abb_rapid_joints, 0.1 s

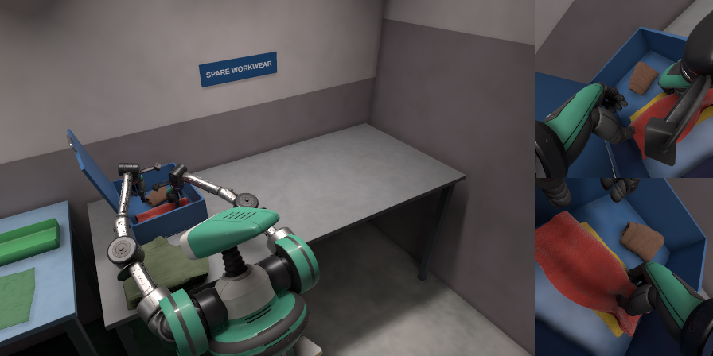R joints 131 -2 -85 30 -96 82 -156, 761 -8 35, -22 -3 -97, 96 14 -23, 9, tips 16 37 122, 21 61 124, 4 62 125, -13 59 122, -28 60 109. L joints 137 14 -78 41 80 -81 16, 783 115 146, -1 1 -100, -98 20 2, 42, tips 15 -18 124, 21 -75 125, 4 -75 125, -12 -76 122, -27 -78 109. Torso joints 27. Base. Camera -530 304 1003, 71 -44 -55, -55 -83 -4
T_ROB_R: MoveAbsJ [131.4,-2.0,-85.5,30.2,-96.4,81.8,-155.5], vmax, fine, tool0;
T_ROB_R: g_MoveTo 9.5;
T_ROB_R: Set_thumb [15.9,37.0,122.4];
T_ROB_R: Set_index [21.2,61.3,124.5];
T_ROB_R: Set_middle [3.9,61.7,124.7];
T_ROB_R: Set_ring [-12.5,59.1,122.0];
T_ROB_R: Set_little [-28.0,60.4,109.1];
T_ROB_L: MoveAbsJ [137.5,14.4,-77.6,41.3,79.5,-80.8,15.7], vmax, fine, tool0;
T_ROB_L: g_MoveTo 41.5;
T_ROB_L: Set_thumb [15.0,-18.4,124.3];
T_ROB_L: Set_index [21.0,-75.1,125.2];
T_ROB_L: Set_middle [4.0,-74.8,125.1];
T_ROB_L: Set_ring [-12.5,-76.4,122.0];
T_ROB_L: Set_little [-27.5,-77.9,109.3];
Set_torso [27.1];
Set_base [0.0,0.0,0.0];

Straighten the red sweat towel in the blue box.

T_ROB_R: MoveAbsJ [131.2,1.4,-86.0,37.0,-97.4,80.6,-152.0], vmax, fine, tool0;
T_ROB_R: g_MoveTo 0.0;
T_ROB_R: Set_thumb [18.7,61.1,111.7];
T_ROB_R: Set_index [19.9,46.3,119.6];
T_ROB_R: Set_middle [4.7,54.4,121.9];
T_ROB_R: Set_ring [-12.5,57.1,122.0];
T_ROB_R: Set_little [-27.0,59.4,109.1];
T_ROB_L: MoveAbsJ [137.5,14.4,-77.6,41.1,79.5,-80.8,15.5], vmax, fine, tool0;
T_ROB_L: Set_thumb [15.0,-17.8,124.4];
T_ROB_L: Set_index [20.9,-75.3,125.2];
T_ROB_L: Set_middle [3.9,-74.2,124.9];
T_ROB_L: Set_ring [-12.5,-76.3,122.0];
T_ROB_L: Set_little [-27.4,-78.1,109.3];
Set_base [0.0,-0.1,0.0];
